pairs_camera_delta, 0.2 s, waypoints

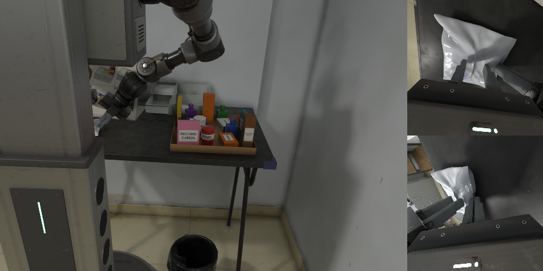R -397 -43 1129, -68 69 24, 73 59 35, 2. L -459 -57 1115, -6 91 40, 99 2 11, 39. Base. Camera 1193, 6 -91 -41

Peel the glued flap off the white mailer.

R: position x=+0 y=+0 z=+0 rotation rx=+0.0 ry=+0.0 rz=-0.1 grip=-2 | L: position x=+0 y=+0 z=+0 rotation rx=-0.1 ry=+0.0 rz=-0.1 grip=+7 | base forward=+0 left=+0 turn_left=+0.0
